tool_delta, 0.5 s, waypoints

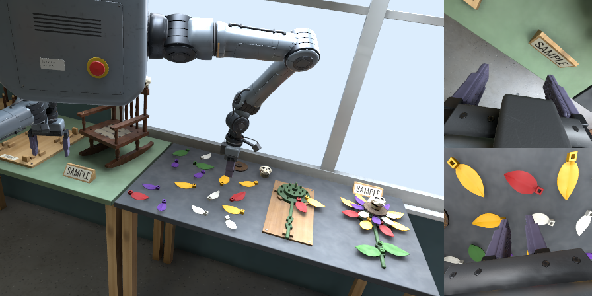R 112 642 1089, 0 100 1, -18 1 -98, 27. L -542 616 1046, 0 100 0, 98 0 17, 94. Base. Camera 739, 6 45 89, 99 -13 0

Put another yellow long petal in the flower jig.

R373514546499500479500 L500500500 B500500500
